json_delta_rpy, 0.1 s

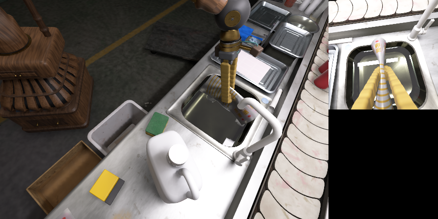R 588 1092 874, 28 28 -92, 71 -71 0, 1. Camera 939 731 1409, -50 14 -86, 13 99 8

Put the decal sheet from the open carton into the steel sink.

{"arm": {"position": {"x": 0.4, "y": 1.0, "z": -19.7}, "grip": 0.00}}
